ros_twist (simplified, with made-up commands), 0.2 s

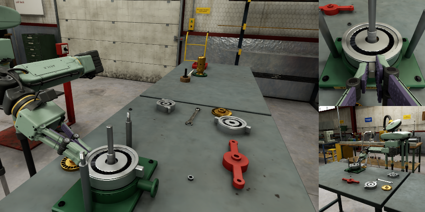R 755 -216 75, 84 -2 -54, -3 -100 0, 12. Base. Camera 1031 -546 359, -25 89 -38, 96 29 4

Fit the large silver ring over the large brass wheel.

twist: {linear: {x: -0.002, y: 0.001, z: -0.014}, angular: {x: 0.00, y: 0.00, z: 0.00}}
gripper: {position: 0.000}
cmd_vel: {linear: {x: 0.000, y: 0.000}, angular: {z: 0.00}}
